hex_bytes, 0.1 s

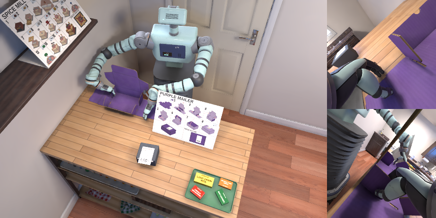R -423 1529 1343, 23 97 9, 90 -17 -40, 0, tips 11 33 103, 18 43 106, 4 44 105. L -164 1540 1149, -9 99 12, 40 -8 91, 42, tips 13 -12 105, 18 -67 105, 3 -67 105. Base. Camera 2446, -2 79 62, 100 3 0

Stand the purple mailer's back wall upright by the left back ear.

88080480C7F97FC841FFF8008008008038168118008008008198318077FA7F88427B2800800800800800800800800800800800800
